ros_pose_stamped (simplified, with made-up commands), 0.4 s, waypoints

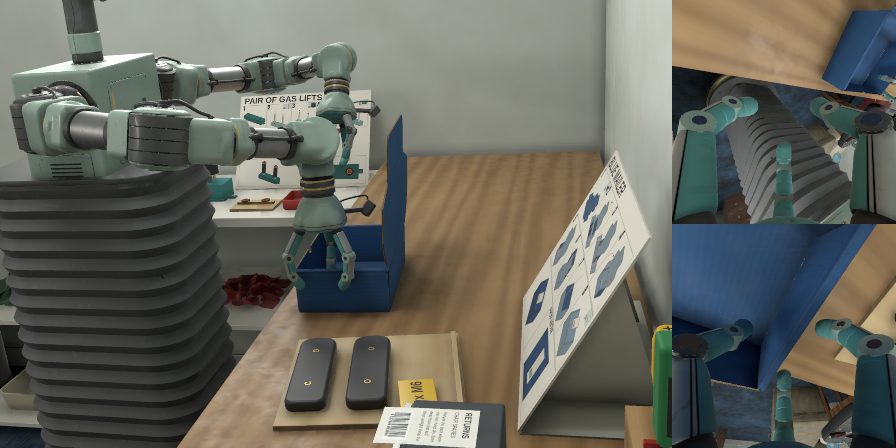R 540 -209 68, 1 -10 -99, 0 -99 10, 72, tips 0 -44 147, 38 22 146, -38 22 147. L 450 271 172, 3 -50 -87, 76 -55 34, 62, tips 0 39 147, 34 -19 147, -33 -19 147. Base. Camera 920 -1463 583, -26 92 -30, 97 24 -9
right_pose: {position: {x: 0.5399, y: -0.2087, z: 0.0676}, orientation: {x: 0.999, y: 0.003, z: 0.003, w: 0.050}}
right_gripper: {position: 0.0724}
right_thumb: {thumb_x: 0.0000, thumb_y: -0.0442, thumb_z: 0.1466}
right_index: {index_x: 0.0382, index_y: 0.0223, index_z: 0.1465}
right_middle: {middle_x: -0.0382, middle_y: 0.0222, middle_z: 0.1466}
left_pose: {position: {x: 0.4504, y: 0.2706, z: 0.1721}, orientation: {x: 0.875, y: 0.409, z: -0.097, w: 0.241}}
left_gripper: {position: 0.0616}
left_thumb: {thumb_x: 0.0000, thumb_y: 0.0388, thumb_z: 0.1468}
left_index: {index_x: 0.0339, index_y: -0.0193, index_z: 0.1466}
left_middle: {middle_x: -0.0333, middle_y: -0.0194, middle_z: 0.1466}
base: {forward: 0.0000, left: 0.0000, turn_left: 0.000}

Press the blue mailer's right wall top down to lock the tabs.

right_pose: {position: {x: 0.5416, y: -0.2017, z: 0.1073}, orientation: {x: 0.999, y: 0.012, z: 0.000, w: 0.037}}
right_gripper: {position: 0.0741}
right_thumb: {thumb_x: 0.0000, thumb_y: -0.0447, thumb_z: 0.1467}
right_index: {index_x: 0.0390, index_y: 0.0230, index_z: 0.1464}
right_middle: {middle_x: -0.0392, middle_y: 0.0226, middle_z: 0.1466}
left_pose: {position: {x: 0.4504, y: 0.2707, z: 0.1721}, orientation: {x: 0.875, y: 0.409, z: -0.097, w: 0.241}}
left_gripper: {position: 0.0619}
left_thumb: {thumb_x: 0.0000, thumb_y: 0.0389, thumb_z: 0.1468}
left_index: {index_x: 0.0339, index_y: -0.0194, index_z: 0.1469}
left_middle: {middle_x: -0.0337, middle_y: -0.0195, middle_z: 0.1467}
base: {forward: 0.0000, left: -0.0001, turn_left: 0.000}
